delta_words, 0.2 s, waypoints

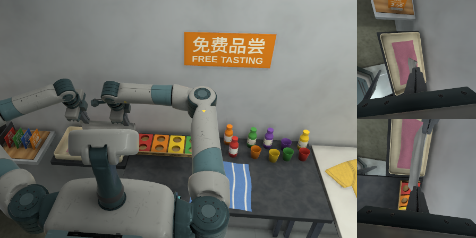R -245 897 1078, 5 91 41, 8 -42 91, 2. L -427 898 1098, 4 91 42, 9 -42 90, 2. Base. Camera 1076, -1 63 77, 100 1 0

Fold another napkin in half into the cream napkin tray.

R left 45 down 2 away 38 tipaway 6 close 2 L left 45 down 2 away 37 tipaway 5 close 2 B500500500
